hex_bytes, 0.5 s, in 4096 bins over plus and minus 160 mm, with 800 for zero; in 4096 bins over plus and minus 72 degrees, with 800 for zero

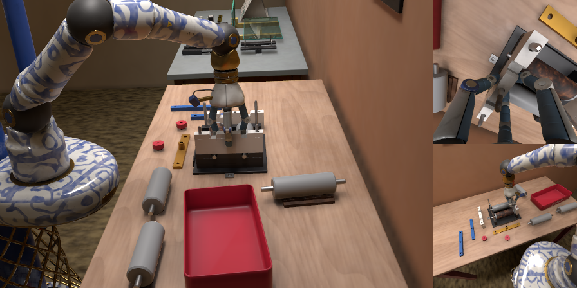R 0 540 1120, 0 100 -9, 6 9 99, 26, tips 0 -18 149, 19 12 147, -19 12 147. Base. Camera 627, -3 44 90, 100 6 0

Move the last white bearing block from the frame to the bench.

8027CC585800800800EB8800800800800800800800800800800800800
